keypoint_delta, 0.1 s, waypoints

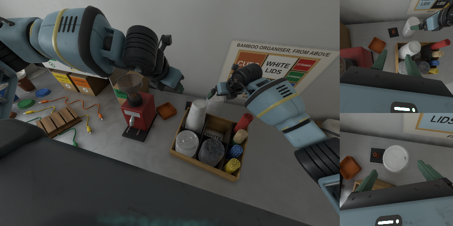R 260 428 491, -4 87 48, 100 -1 10, 110. L 16 281 377, 38 80 47, 79 0 -62, 49. Base. Head 17 49. Camera 594, 0 75 66, 100 0 0

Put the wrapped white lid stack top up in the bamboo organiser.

R501500499500500502500499501 L431482511493502508487502500 B500500500 E500500
